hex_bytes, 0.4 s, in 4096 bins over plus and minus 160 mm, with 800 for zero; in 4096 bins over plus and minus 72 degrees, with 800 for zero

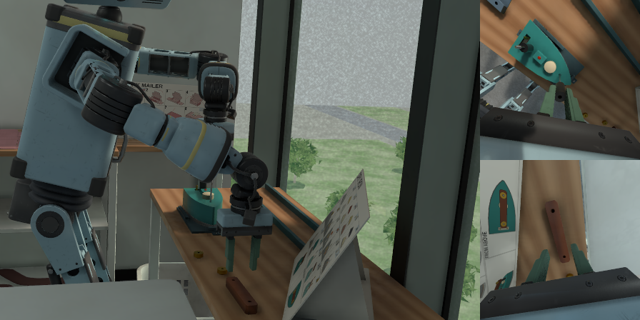R 36 521 1322, 0 100 0, -95 0 -31, 42. L -51 408 1792, 0 100 0, 70 0 -71, 18. Base. Camera 1394, 1 21 98, 100 -6 0

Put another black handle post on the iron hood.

8A28178D78008008009D9800800800800800800E78800800800
